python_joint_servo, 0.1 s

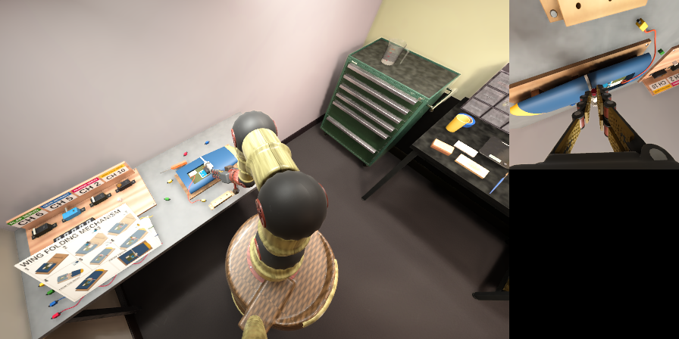R joints 37 3 91 77 138 46 -147, 522 -202 90, 80 1 -60, 25 91 34, 11. Torso joints 416. Base. Camera 17 133 1043, 31 -42 -85, -80 -59 0
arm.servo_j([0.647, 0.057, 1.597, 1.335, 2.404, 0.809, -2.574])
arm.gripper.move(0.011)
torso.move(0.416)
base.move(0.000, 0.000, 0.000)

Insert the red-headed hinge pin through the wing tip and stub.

arm.servo_j([0.640, 0.064, 1.593, 1.325, 2.409, 0.803, -2.570])
arm.gripper.move(0.000)
